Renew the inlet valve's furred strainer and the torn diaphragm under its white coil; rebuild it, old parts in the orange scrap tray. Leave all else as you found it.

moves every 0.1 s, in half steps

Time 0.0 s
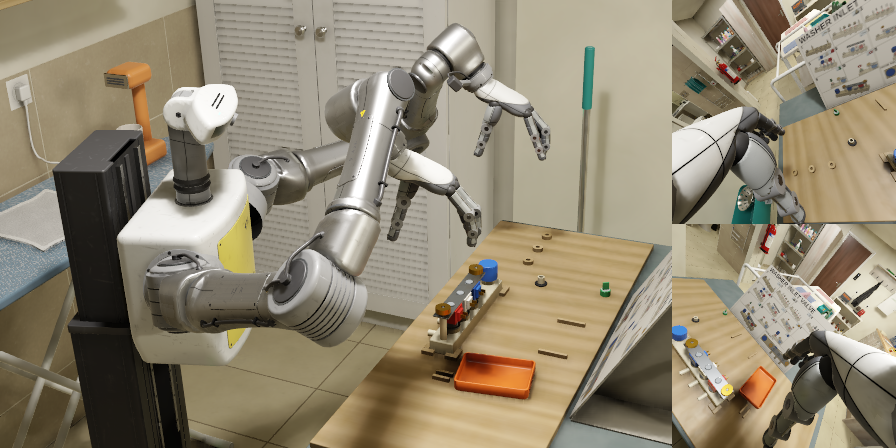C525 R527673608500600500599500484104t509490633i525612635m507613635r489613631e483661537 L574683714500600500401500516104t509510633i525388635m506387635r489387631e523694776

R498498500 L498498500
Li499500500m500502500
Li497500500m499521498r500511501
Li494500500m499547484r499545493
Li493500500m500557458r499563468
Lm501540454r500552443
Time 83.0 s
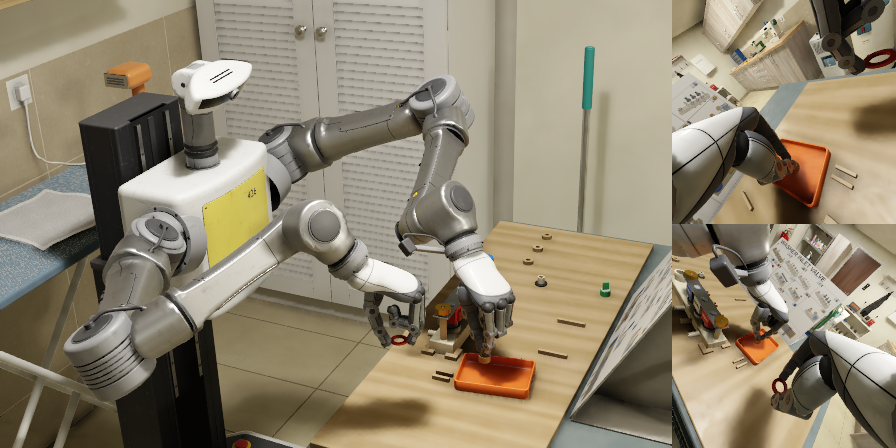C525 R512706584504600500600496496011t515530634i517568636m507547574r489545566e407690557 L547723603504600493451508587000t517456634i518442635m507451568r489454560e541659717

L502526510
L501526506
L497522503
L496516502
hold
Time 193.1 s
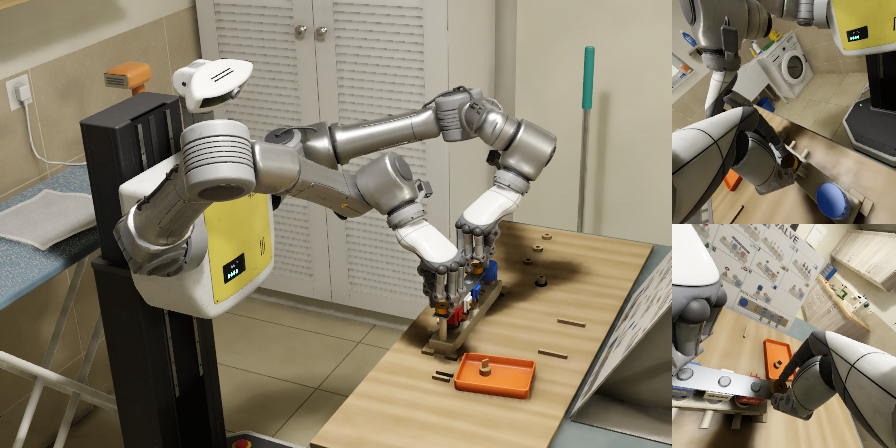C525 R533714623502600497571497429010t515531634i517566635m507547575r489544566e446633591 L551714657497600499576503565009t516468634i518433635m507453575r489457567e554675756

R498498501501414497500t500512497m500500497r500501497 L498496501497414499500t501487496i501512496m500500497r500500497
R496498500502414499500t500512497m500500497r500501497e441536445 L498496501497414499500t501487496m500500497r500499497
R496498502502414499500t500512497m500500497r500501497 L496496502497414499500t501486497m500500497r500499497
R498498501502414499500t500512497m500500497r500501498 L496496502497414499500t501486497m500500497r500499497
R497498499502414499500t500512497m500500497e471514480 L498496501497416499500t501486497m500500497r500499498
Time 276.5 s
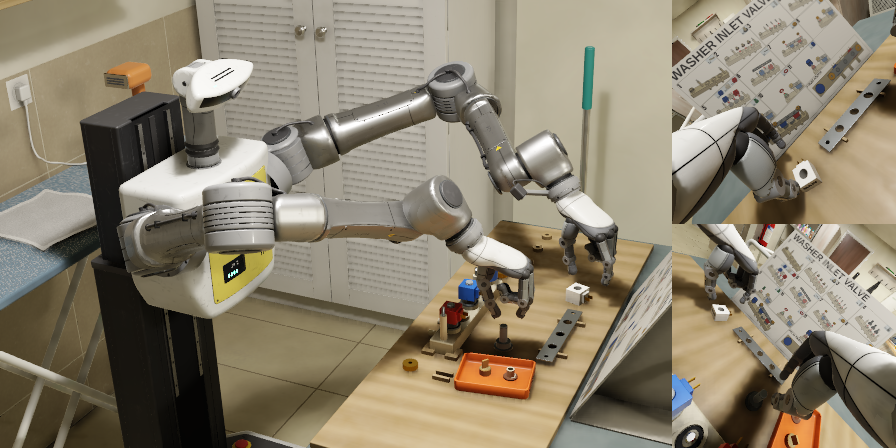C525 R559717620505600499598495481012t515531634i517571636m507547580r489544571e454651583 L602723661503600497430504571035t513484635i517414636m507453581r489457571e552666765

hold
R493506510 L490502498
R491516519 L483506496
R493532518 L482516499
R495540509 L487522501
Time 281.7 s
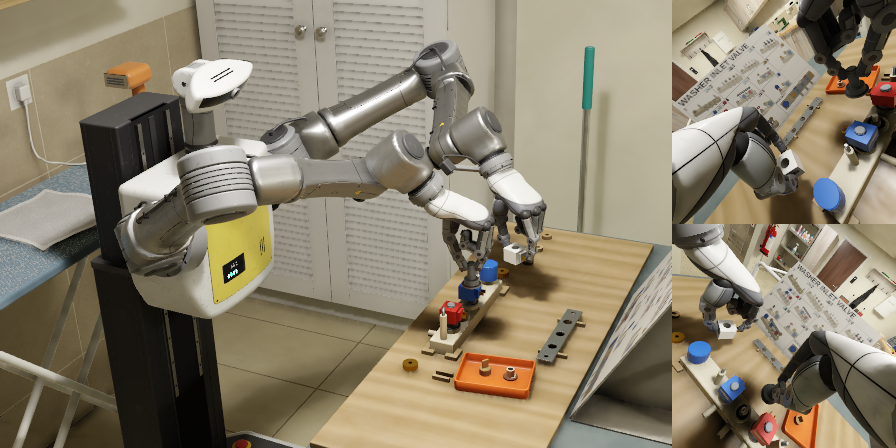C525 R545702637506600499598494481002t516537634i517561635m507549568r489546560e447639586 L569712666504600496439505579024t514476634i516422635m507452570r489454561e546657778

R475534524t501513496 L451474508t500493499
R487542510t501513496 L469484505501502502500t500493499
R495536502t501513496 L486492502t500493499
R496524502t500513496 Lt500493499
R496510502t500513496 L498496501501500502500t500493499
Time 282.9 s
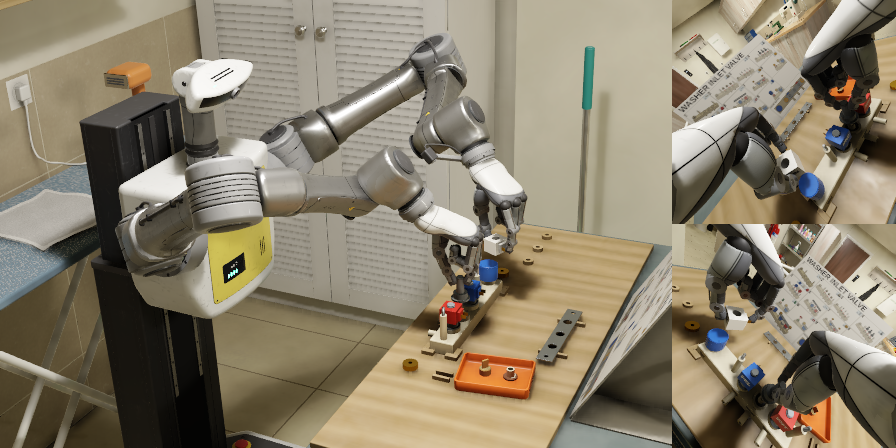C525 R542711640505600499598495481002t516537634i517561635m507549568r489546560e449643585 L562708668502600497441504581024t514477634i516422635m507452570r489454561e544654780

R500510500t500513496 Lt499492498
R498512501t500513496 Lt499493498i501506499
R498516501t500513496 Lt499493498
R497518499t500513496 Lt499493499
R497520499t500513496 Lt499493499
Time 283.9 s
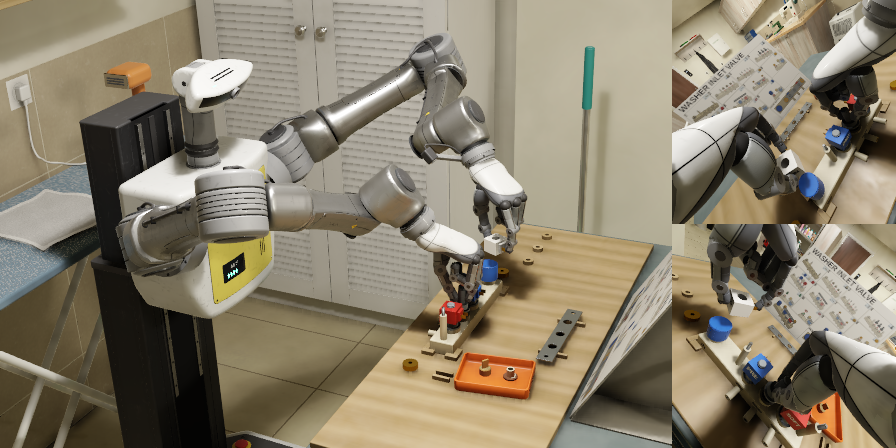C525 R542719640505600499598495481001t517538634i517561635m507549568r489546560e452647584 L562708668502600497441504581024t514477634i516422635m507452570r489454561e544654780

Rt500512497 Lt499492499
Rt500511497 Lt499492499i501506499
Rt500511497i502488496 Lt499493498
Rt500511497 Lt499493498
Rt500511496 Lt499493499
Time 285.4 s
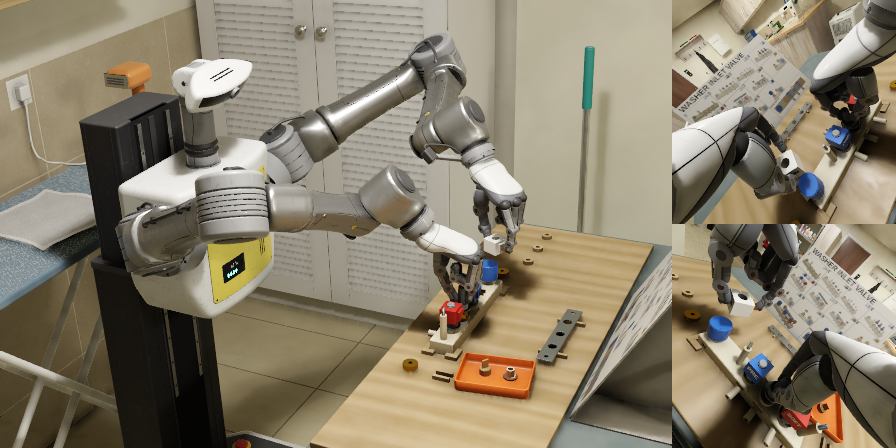C525 R542720640505600499598495481001t517538634i517562636m507549567r489546560e452647584 L562708668502600497441504581024t514476634i517422636m507452570r489454561e544654780

R498500501t499512496 Lt499492498i500506499
R498492501t499512497 Lt499493498
R498482501t499512497 Lt499493499
R497474499t500513496 Lt499493499
R496472502t500513496i502488496 Lt499493499
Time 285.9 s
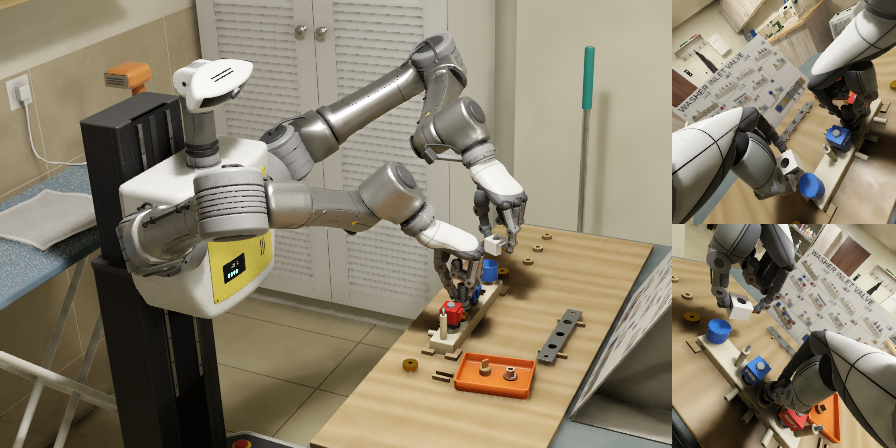C525 R542717640505600499598495481002t516537634i517561635m507549567r489546560e451646584 L562708667502600497441504581024t514476634i516422636m507452570r489454561e544654780

R496472502t500513496 Lt499493499
R498474501t500513496 Lt499493499
R497476499t500513496 Lt499493499
R497482499t500513496 Lt499493499i501507499
Rt500513496 Lt499493499
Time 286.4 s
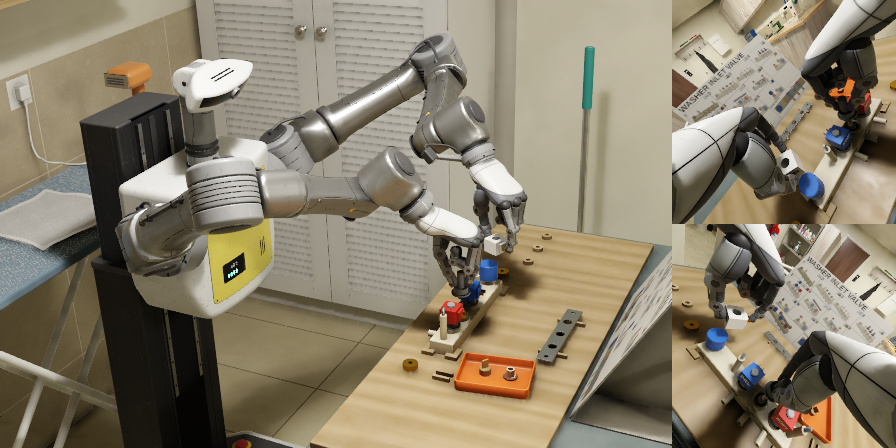C525 R542711640505600499598495481002t516537634i517561635m507549567r489546560e450643585 L562708668502600497441504581024t514476634i516422636m507452570r489454561e544654780

Rt500513496 Lt499493499
Rt499513496 Lt499492499
Rt499513496 Lt499492499
R498502501t499513496 Lt499492498i500506499
R498506501t499513496 Lt499493498
R498508501t499513496 Lt499493498
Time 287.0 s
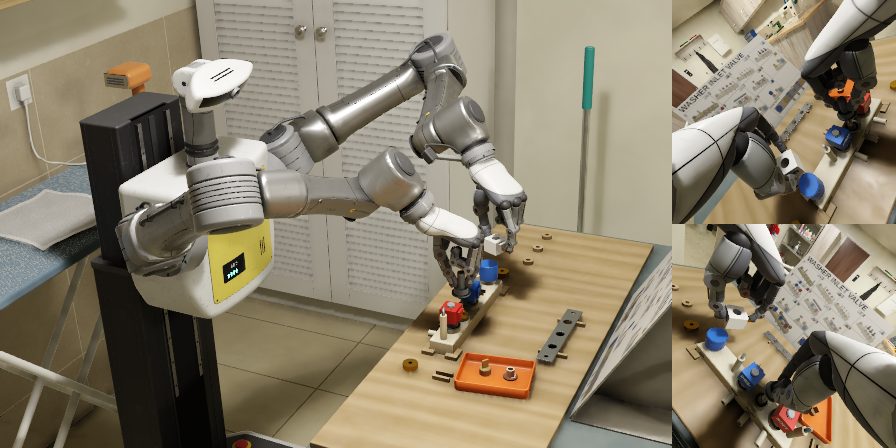C525 R542712640505600499598495481002t516537634i517561635m507549567r489546560e450643585 L562708668502600497441504581023t514476634i516422636m507452570r489454561e544654780

R498510501t499513496 Lt499493499
R496514502t499513496 Lt499493499
R496518500t499513496e506508499 Lt499493499
R497520499t499513496 Lt499493499
R498522501t499513496 Lt499493499
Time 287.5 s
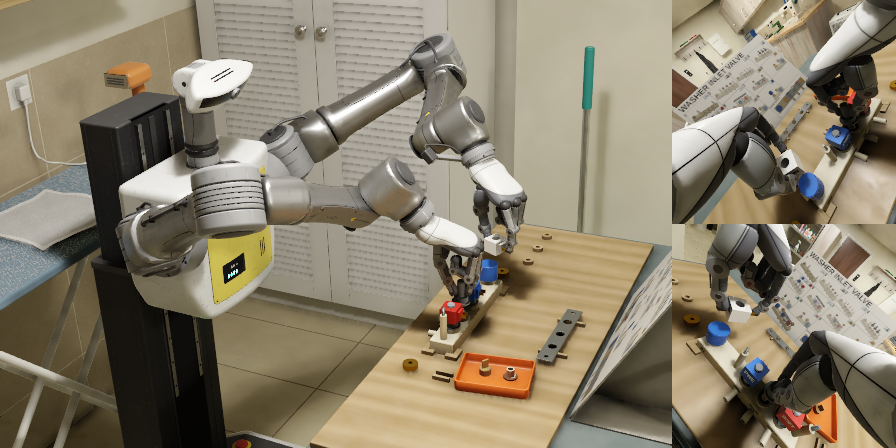C525 R542717640505600499598495481002t516537634i517561635m507549567r489546560e451645585 L562708668502600497441504581024t514476634i516422636m507452570r489454561e544654780

R498522501t499513496 Lt499493499i501507499
R498518501t499513496 Lt499493499
R498512501t499513496 Lt499493499
R496504502t499513496 Lt499493499
Rt499512496 Lt499492499
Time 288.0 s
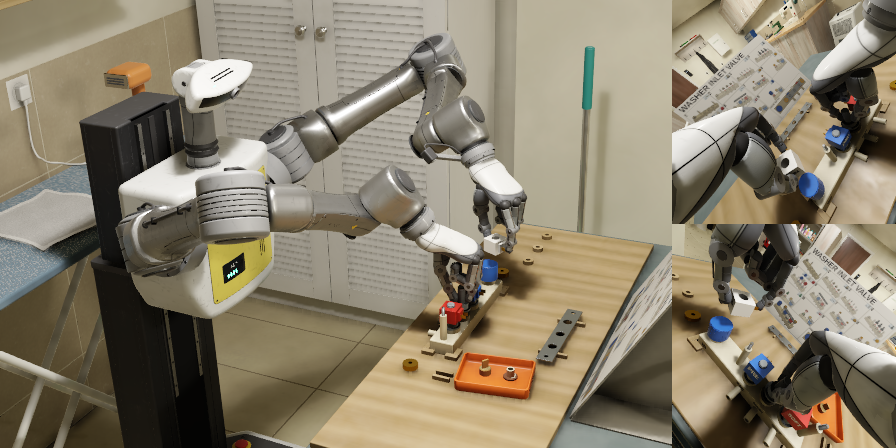C525 R542720640505600499598495481001t516537634i517562636m507549567r489546560e452647584 L562708668502600497441504581024t514476634i517422636m507452570r489454561e544654780

Rt499512496 Lt499492499
Rt499513496 Lt499493498i501506499
Rt499513496 Lt499493498
R497502499t499513496 Lt499493498
R497508499t499513496 Lt499493499
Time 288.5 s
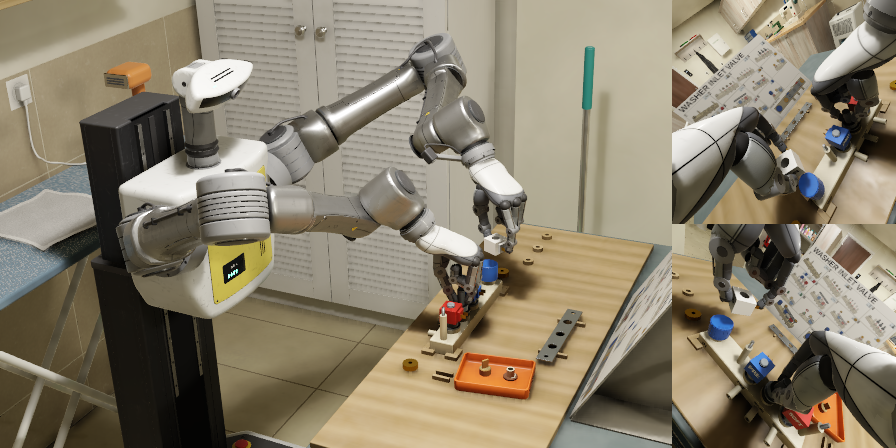C525 R542721640505600499598495481001t516537634i517562636m507549567r489546560e452648584 L562708668502600497441504581023t514476634i517422636m507452570r489454561e544654780

R497512499t499513496 Lt499493499
R498512501t499513496 Lt499493499
R498506501t499513496 Lt499493499
R498504501t499512496 Lt499493499
Rt499513496 Lt499493499
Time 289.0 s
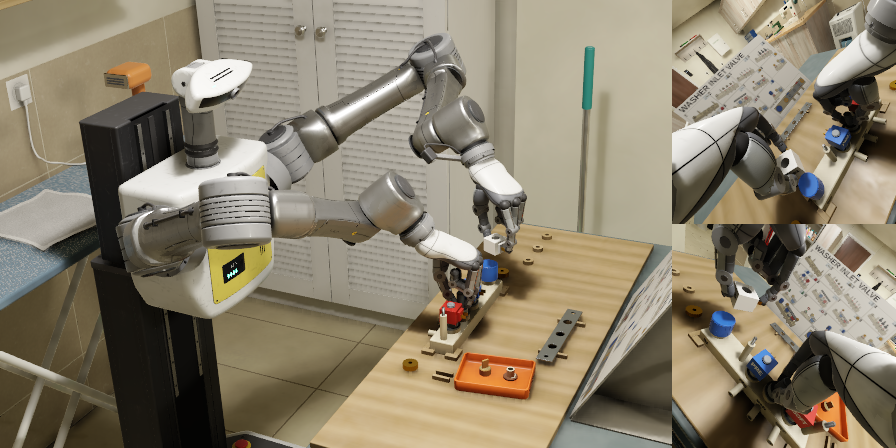C525 R542723640505600499598495481002t516537634i517561635m507549567r489546560e453649583 L562708668502600497441504581024t514476634i517422636m507452570r489454561e544654780

Rt499513496 Lt499493499
R498498501t499513496 Lt499493499
Rt499513496 Lt499493499
Rt499513496 Lt499493499
Rt499513496 Lt499493499
Rt499513496 Lt499493499
Rt499513496 Lt499493499
Rt499513496 Lt499493499
Rt499513496 Lt499493499
Rt499513496 Lt499493499
Rt499509497i501492497 Lt499493499
Rt500502499i500498499 Lt499493499
Rt500499500i500501500 Lt499493499
Lt499493498
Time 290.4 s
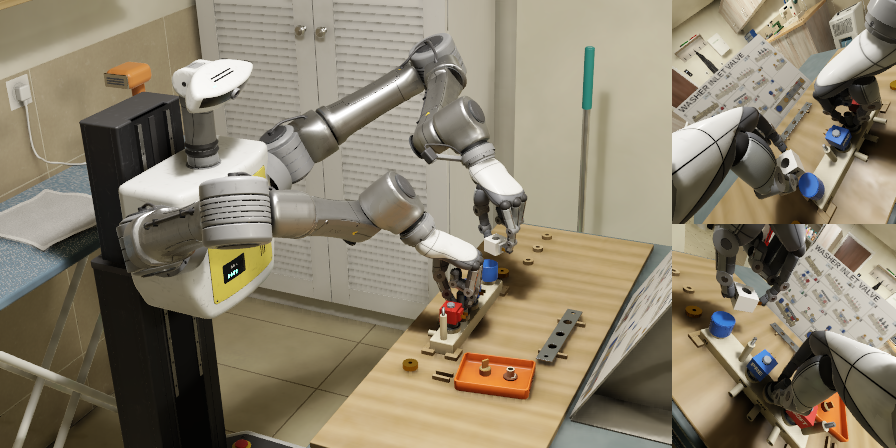C525 R542723640505600499598495481004t516535634i517562635m507549567r489546560e453649583 L562708668502600497441504581024t514476634i517422636m507452570r489454561e544654780

Ri500501500 Lt500493498
Rt500499500i500501500 Lt500493499
Rt499496500i499504500 Lt500493499
Rt499493500i499508500m500499505r500498504 Lt500493499
Rt499495500i499507500r500499506 Lt500493499
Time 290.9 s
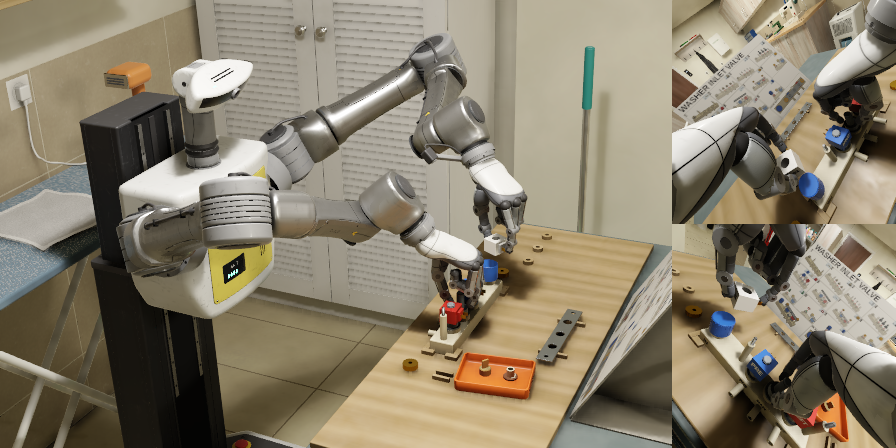C525 R542723640505600499598495481010t515531634i517567635m507548569r489546561e453649583 L562708668502600497441504581024t514476634i517422636m507452570r489454561e544654780

Rt500499500m500499508r500499507 Lt500493499
Ri500501500r500499506 Lt500493499
Rm499501504r500499505 Lt500493499
R497494499m499500502r500499503 Lt500493499
R497488499m500500502 Lt500493499
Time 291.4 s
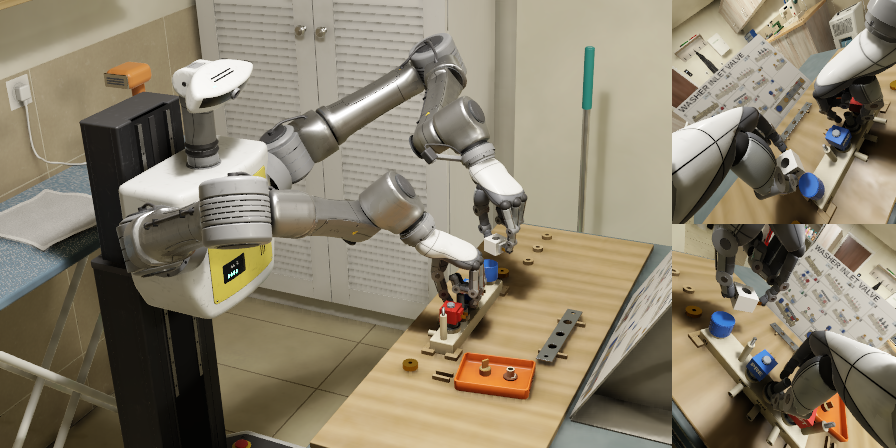C525 R542722640505600499598495481013t515530634i516571636m507547577r489544571e453649583 L562708668502600497441504581024t514476634i517422636m507452570r489454561e544654780

R497474499m500500502r500500501 L495498498t500493499
R498454501m500500502 L490494491t500493499
R497436497500498500500m500500502 L483490481500496500500t500493499
R493432488500496500500 L477486468500490500500t500493499
R486438469500494500500 L471484458499484498500t500493499
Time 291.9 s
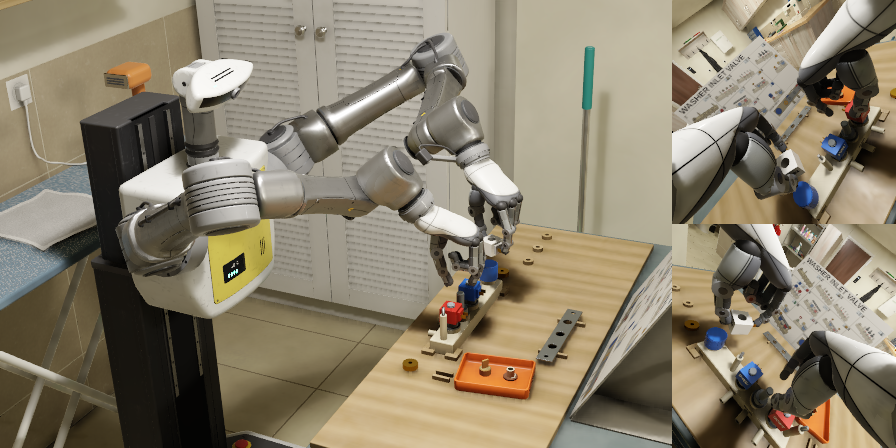C525 R541709639505600499598495483012t515530634i516571636m507547580r489544571e448644584 L559706663502600497437504578024t514476634i517422636m507452570r489454561e545653776

R480456443500492500500e445488478 L464482448501478497500t500493499
R470474421501490502500e433500466 L460484443502474499500t500493499
R465492410501488502500e429516457 L458486440500472500500t500493499
R464504409500486500500e431524458 L458492440500472500500t500493499
R469512415498488501500 L459500441500472500500t500493499
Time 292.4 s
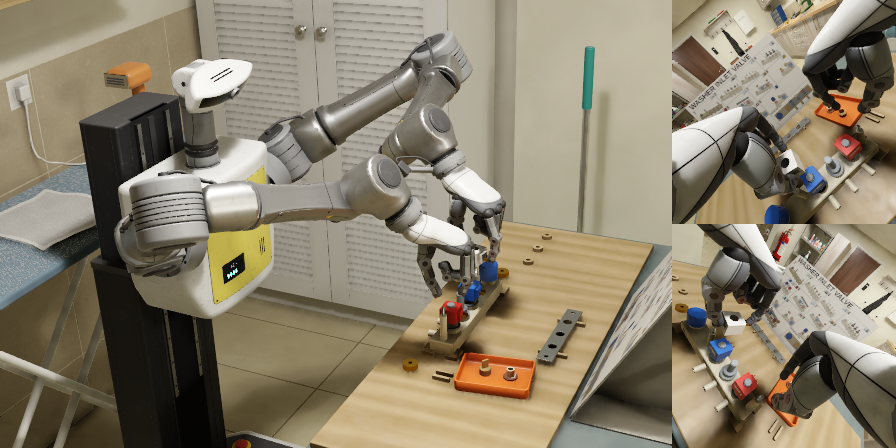C525 R534706618505600500600495493013t515530634i516571636m507547580r489544571e431644575 L549704648503600498421504561023t514476634i517422636m507452570r489454561e544647756

R473514429498490501500 L461508445499472498500t500493499
R480512450 L467524455499476498500t500493499e489496420
R486508469 L476534469500482500500t500493499e492504438
R493502488 L487536486500490500500t500493499
R497498499500500500500 L495530498t500493499
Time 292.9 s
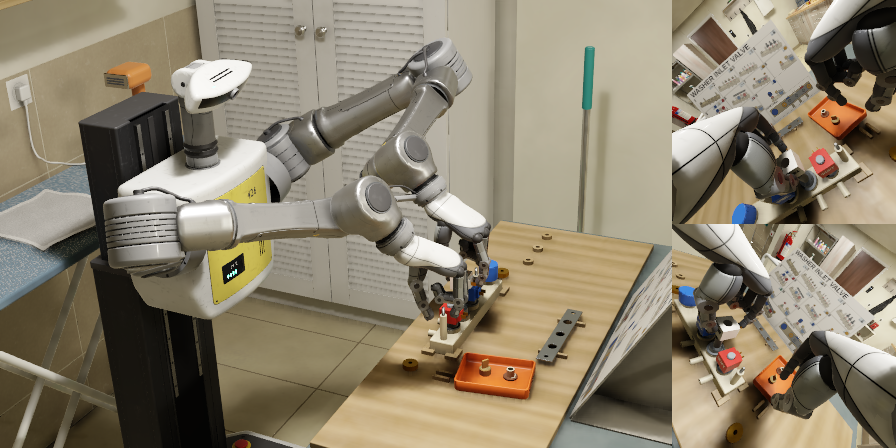C525 R530708607504600500600496496013t515530634i516571636m507547580r489544571e422648571 L543711639504600499412504547023t514476634i517422636m507452570r489454561e542646739

R500498504 L499516503t500493499
hold
hold
hold
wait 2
R500498504 L501498506
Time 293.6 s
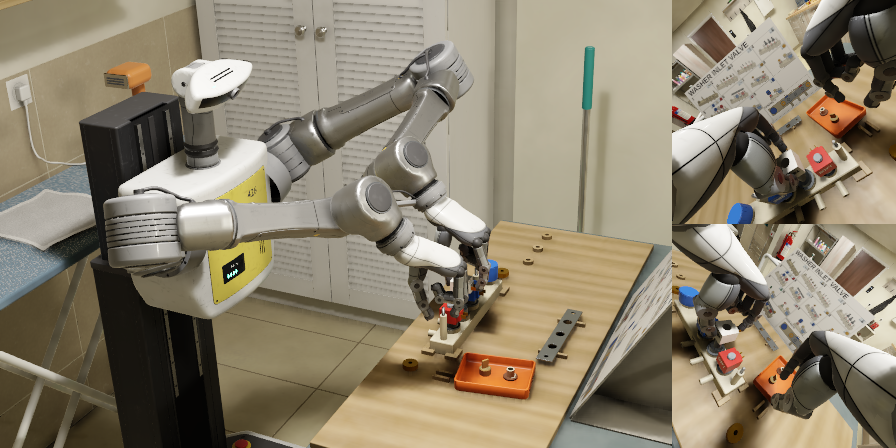C525 R530708608504600500600496496013t515530634i516571636m507547580r489544571e422648571 L543712639504600499412504547023t514476634i517422636m507452570r489454561e543648738

hold
R500498504
hold
hold
L495498504500498500500
L493498505
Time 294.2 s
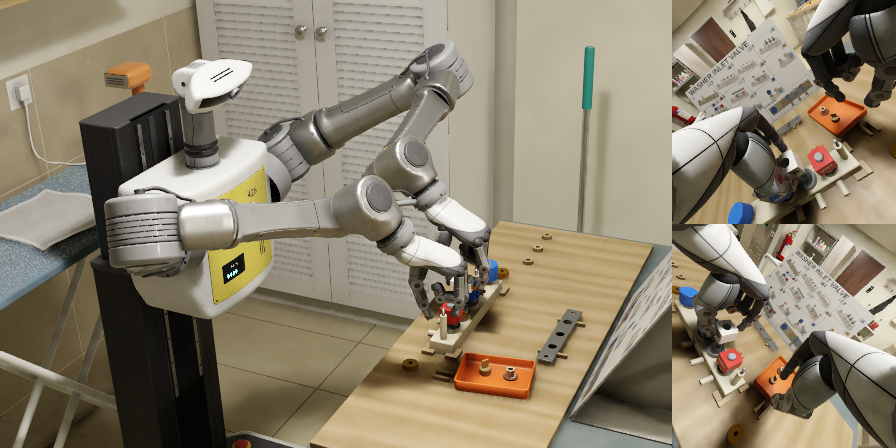C525 R531708608504600500600496496013t515530634i516571636m507547580r489544571e422648571 L543713639504600499412504547023t514476634i517422636m507452570r489454561e543648738

hold
hold
hold
L500500504
L498504505
L498508505
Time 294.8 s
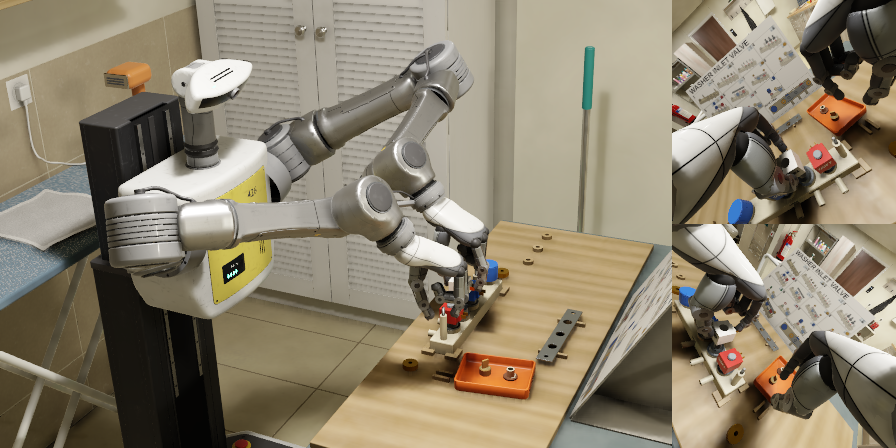C525 R531708608504600500600496496013t515530634i516571636m507547580r489544571e422648571 L543713640504600499412504547023t514476634i517422636m507452570r489454561e543648738

L499508503
hold
hold
hold
L499506503
L499516503
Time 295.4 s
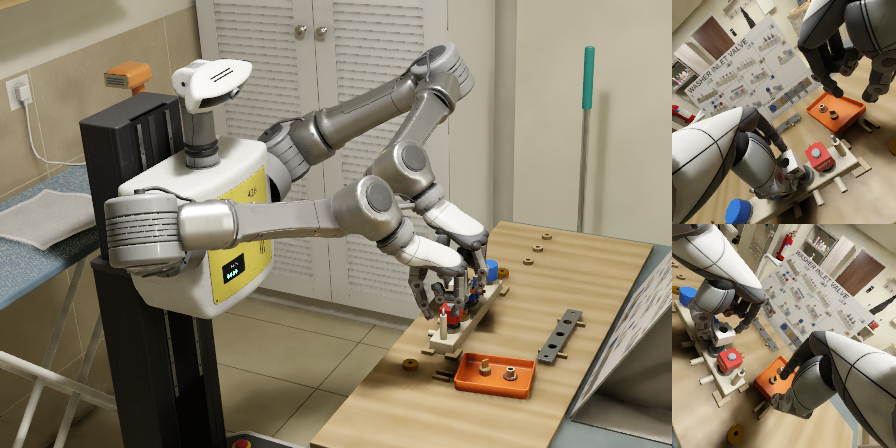C525 R531708608504600500600496496013t515530634i516571636m507547580r489544571e422648571 L543715640504600499412504547023t514476634i517422636m507452570r489454561e543649738

L499524503
L499526503
L499522503
L497514503
L497506503
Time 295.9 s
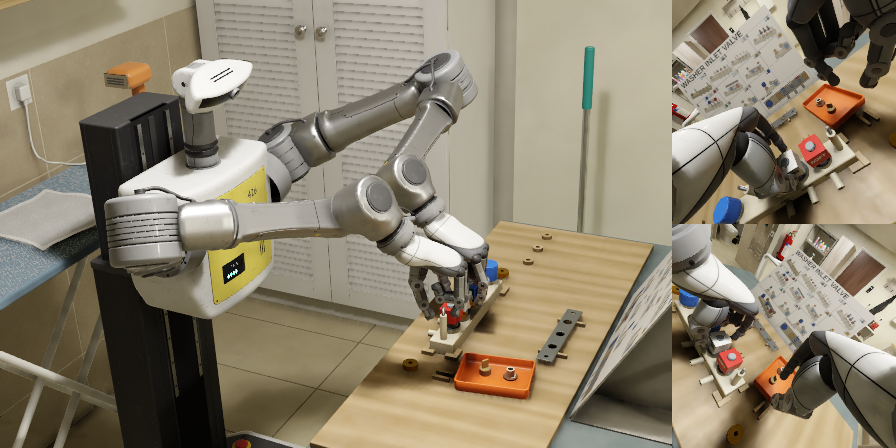C525 R531708608504600500600496496013t515530634i516571636m507547580r489544571e422648571 L543721640504600499412504546023t514476634i517422636m507452570r489454561e545652737

hold
hold
hold
Lt501494499i500505500
Lt499503501i499495502m500501502r500500501
Lt497512502i499483502m500501505r500501503
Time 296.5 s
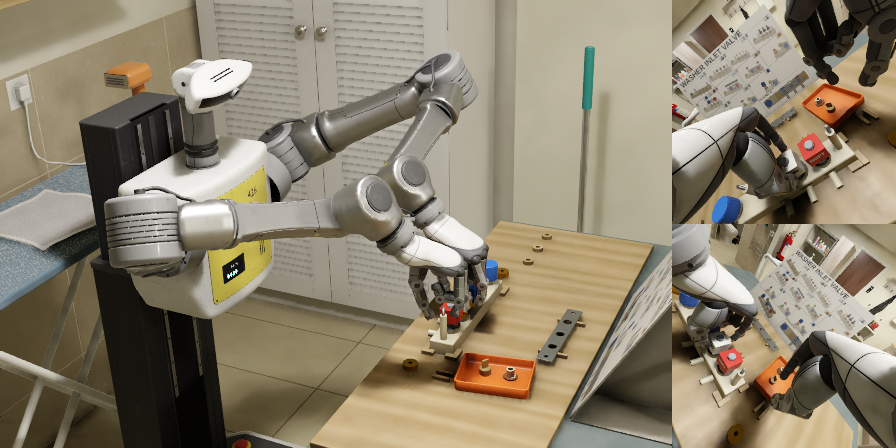C525 R531708608504600500600496496013t515530634i516571636m507547580r489544571e422648571 L543721640504600499412504547024t514476634i516420637m507452570r489454561e545652737

Lt496525501i500471499m500500506r500501506
Lt496526499m500500507r500501506
Lt497519497i500485496m500500506r500501506
Lt498511497i500494498r500502504
Lr500501503
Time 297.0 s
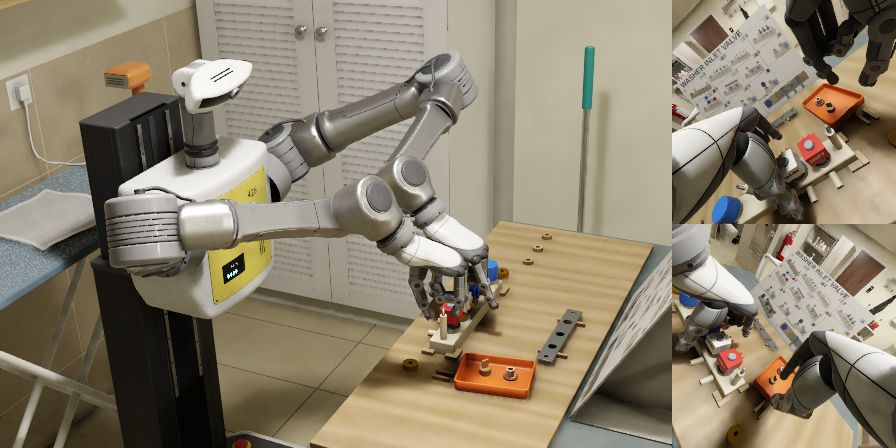C525 R531708608504600500600496496013t515530634i516571636m507547580r489544571e422648571 L543721640504600499412504547069t509507634i516392636m507453580r489456570e545652737

hold
Rt500499500i500502500
Rt498491502i499512502
Rt496476502i499526502
Rt495466499i500534499
